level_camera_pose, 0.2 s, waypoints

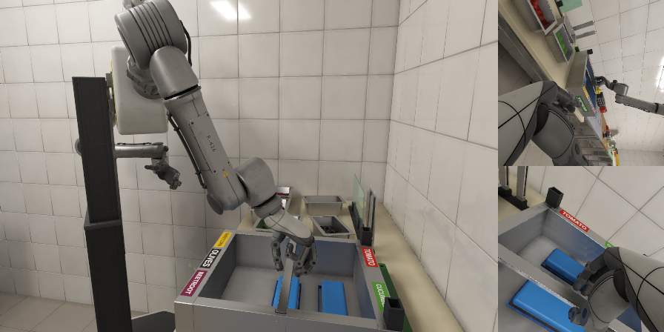R 93 380 661, -10 99 6, 97 11 -21, 26, tips 15 27 134, 25 70 135, 7 70 134, -11 45 62. L -342 275 1181, -17 -24 -96, -86 -43 26, 104, tips 9 10 133, 25 -112 135, 6 -113 135, -11 -113 131. Base. Camera 490, 0 21 98, 100 1 0
R523595415490599506597511479026t500500500i500500500m500500500r500500500 L415569545483476404414457526104t500500500i500500500m500500500r500500500 B500500500

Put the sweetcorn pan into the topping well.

R523595415490599506597511479031t500500501i500503500m500504501r500498507
